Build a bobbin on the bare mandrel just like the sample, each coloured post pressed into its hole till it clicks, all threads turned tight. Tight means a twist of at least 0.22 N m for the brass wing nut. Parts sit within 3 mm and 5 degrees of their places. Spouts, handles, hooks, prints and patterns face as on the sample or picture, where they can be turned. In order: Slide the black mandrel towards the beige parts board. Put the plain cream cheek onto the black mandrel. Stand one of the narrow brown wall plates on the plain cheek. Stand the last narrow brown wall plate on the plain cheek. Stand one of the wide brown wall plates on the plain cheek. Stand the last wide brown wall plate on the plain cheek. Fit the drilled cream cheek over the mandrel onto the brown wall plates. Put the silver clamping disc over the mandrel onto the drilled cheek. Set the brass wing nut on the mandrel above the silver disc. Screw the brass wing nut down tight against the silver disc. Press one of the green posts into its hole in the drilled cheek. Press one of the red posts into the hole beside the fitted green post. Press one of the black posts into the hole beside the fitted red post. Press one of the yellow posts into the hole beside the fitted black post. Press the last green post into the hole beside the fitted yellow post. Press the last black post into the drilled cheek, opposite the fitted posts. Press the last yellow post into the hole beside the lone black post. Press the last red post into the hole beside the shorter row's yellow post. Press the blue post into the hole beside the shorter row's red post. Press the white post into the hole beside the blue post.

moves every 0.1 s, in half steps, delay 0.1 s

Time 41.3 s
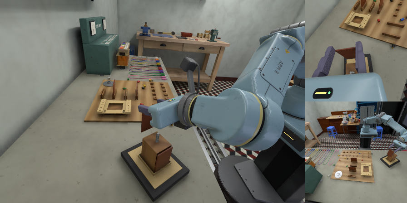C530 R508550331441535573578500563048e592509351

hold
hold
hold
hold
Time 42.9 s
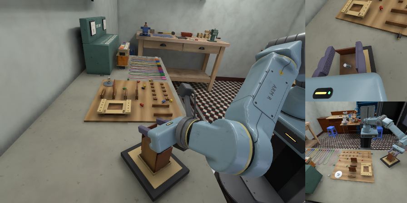C530 R509564329442538572578501563048e591515348

R502524499
R502522499
R500512500
hold
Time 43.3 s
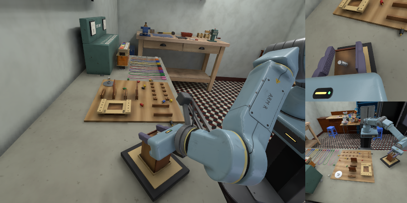C530 R509569329442538572578500563048e591518347

hold
R500500500500500500510
hold
R500500500501500502507
hold
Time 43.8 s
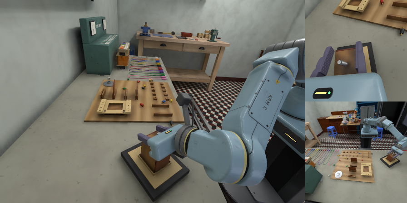C530 R509569329442538572578500563055e591518347

hold
hold
hold
hold
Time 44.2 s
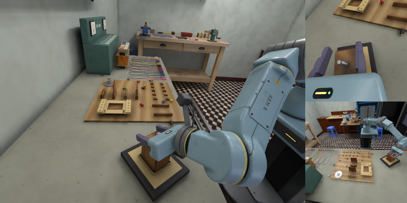C530 R509569329442537572578501563055e591519347

R500484506499498498500
R500468517497494497500
R492466541493484492500e489430568
R482476566489474487517
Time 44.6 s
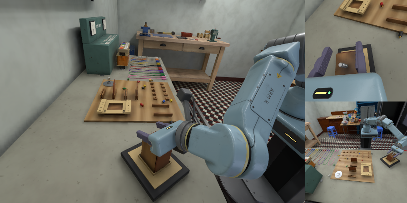C530 R509565331441539570577501564055e591514350

R472482591486468484500
R469488605486466484500
R468494614486466484500e494446645
R470500616487468483500e500464643
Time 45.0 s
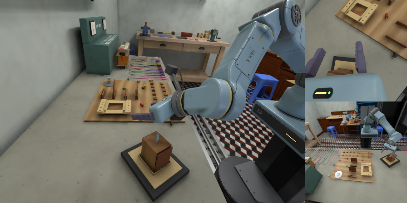C530 R504561349431551551560500580072e588496375

R469500618489470483500e505476635
R468500616491470482500e511488628
R470504614494472483500e514500618
R472504615494472483500e514510612
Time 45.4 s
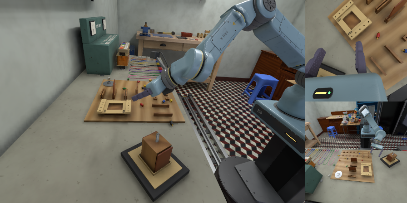C530 R497561375429564530539500592072e590490405

R473504610494472483500e516518605
R475504599494474485500e511536598
R477504592496474484500e508548591
R478506589498474484500e507554576
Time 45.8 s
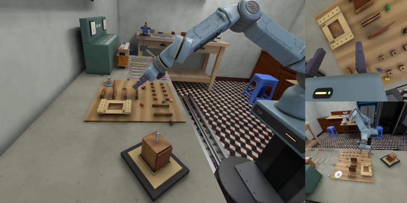C530 R492562398433573513519501598072e593495428

R480506584500474483500e504560563
R482506577500472483500
R485506568500472483500
R490516547501478487500
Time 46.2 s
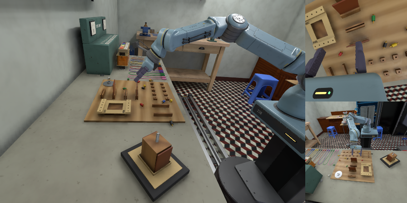C530 R487563417442581499500501600072e593508443

R496524523502488493500
R500516504
R500506500
hold
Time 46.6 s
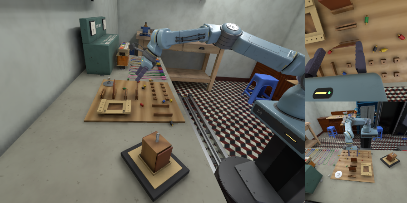C530 R486566424447585494489501599072e592515445

hold
R497516499
R496530500
R496532500
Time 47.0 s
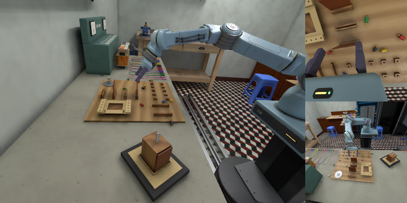C530 R486568423447585494489500599072e592516445

R497524499
R499514498
R501506497
R501500497
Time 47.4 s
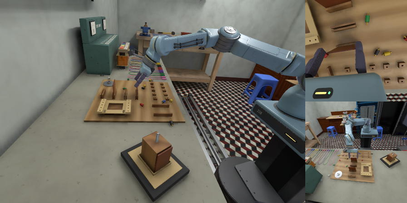C530 R485573423447585494490500599072e591519444

hold
R500500500500500500460
R500498500500500500460
R500498500500500500460
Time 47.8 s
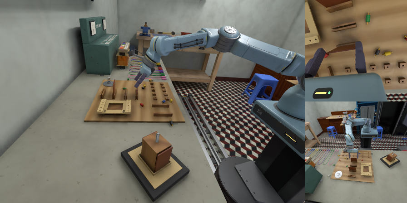C530 R485573423447585494490500599070e591519444

R500500500500500500460
R500500500500500500490
R500500500500500500490
R500500500500500500490
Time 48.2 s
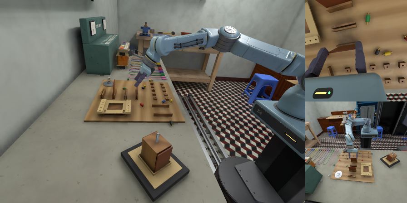C530 R485573423447585494490500599065e591518444

hold
R500500500
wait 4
R500476500
R501450497500498500500
R503426484500496500500
R502414470500494500500
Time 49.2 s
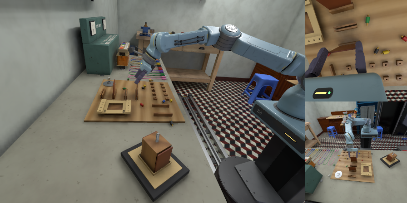C530 R485568423447585494489500599065e591516444

R505408445500488500500
R509408422500484500500
R511426402500484500500e494464460
R511444385500482500500e490474455
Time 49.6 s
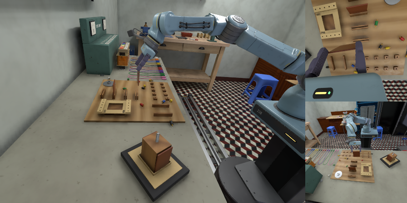C530 R486548411448585490481500598065e592506438

R512464378500482500500e488480449
R514476377500484500500e486484445
R515486373500484500500
R514494371500484500500
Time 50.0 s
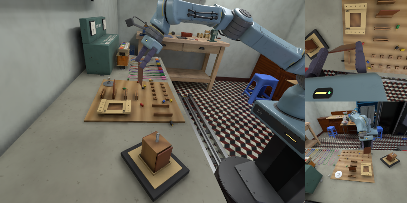C530 R489539385450585483468500595065e589501427

R515500373500484500500
R514504376500484500500
R515508373498482501500
R515512373498482501500
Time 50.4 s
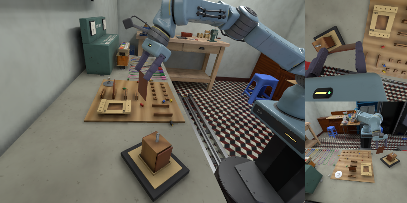C530 R492539357452585477457500590065e586500412

R514518376500480500500e481530420
R513524380500480500500
R512534400500482500500
R510544424500484500500
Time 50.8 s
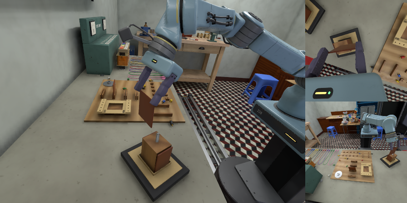C530 R495543329456585470444501583065e582506395

R505558456500490500500
R501562485
R501556497
R500544500
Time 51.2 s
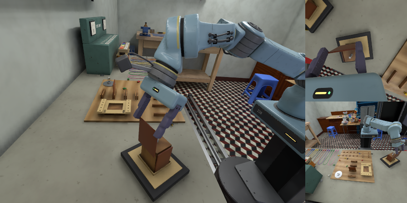C530 R497554318459585467438500578065e580513388

R502526499
R501508502
hold
hold
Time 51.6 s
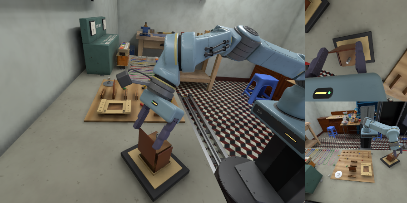C530 R497561318459585467438500578065e579515389

R500510500
R501520502501500497500
R501524502
R501522502501500497500
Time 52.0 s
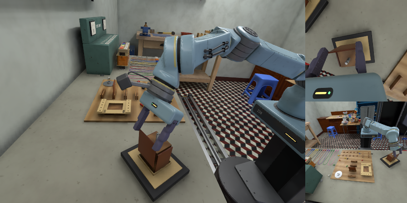C530 R497563318459585467438500578065e579516389

R504518505503500497500
R507516506
R506516504
R503516503
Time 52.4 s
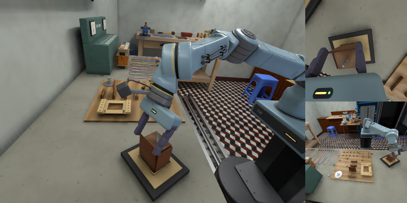C530 R498567319461586468438500578065e579518390

R501516502
R501512502
hold
hold
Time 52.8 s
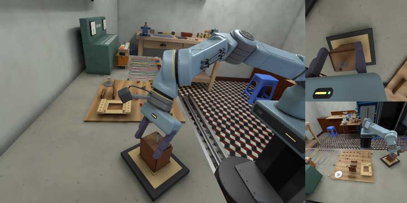C530 R498570319461586468438500578065e578519391

hold
R502500499500500500510
hold
hold
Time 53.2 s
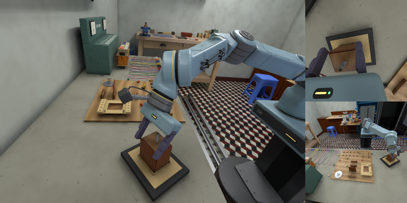C530 R498570319460586468438500578068e578519391

hold
R500500500
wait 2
R495484508498500501500
R491466521497504503500
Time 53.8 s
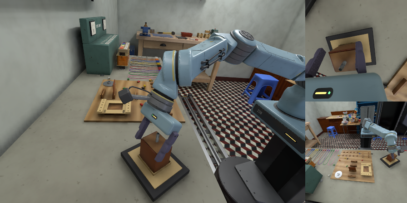C530 R498570319460586468438500578072e578519391

R481464547493510511500e503480548
R471472571489516517500
R460480598486518520500
R456482612487518522500
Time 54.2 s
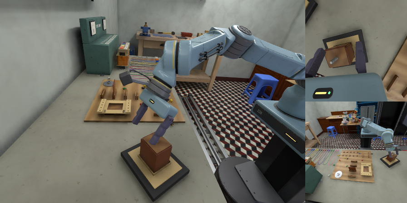C530 R494564329452581467444500583072e579515400

R455490619486518520500
R455492619488518519500e515502580
R457494620491516521500e515508574
R457496619492516520500e515510565
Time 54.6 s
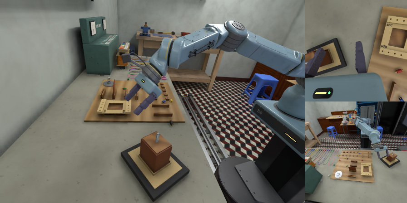C530 R484561355435569468456501590072e582513419

R455496619492516520500
R455498619492516520500
R455500621492516520500
R455502621493516522500e509532541
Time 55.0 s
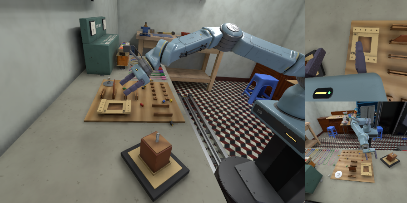C530 R474560381422556473467500594072e586516432

R457504620494518524500e508542540
R457508619495518525500e505560537
R460510600496518525500e503580531
R470516579497518520500e503590525
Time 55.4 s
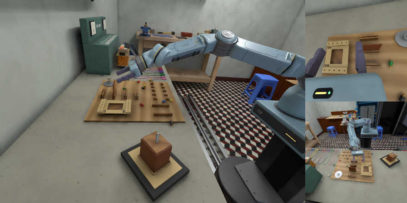C530 R465561408410540481480501598072e587525441

R481524552497512516500e501576515
R491526527499506509500
R496516506
hold
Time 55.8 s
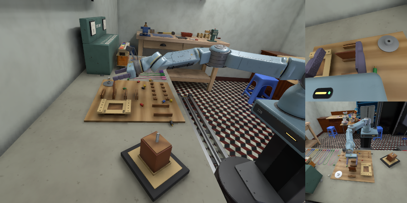C530 R460565421405530489489501599072e588540444

R500500500
hold
R500502500
R496514500
R492526501
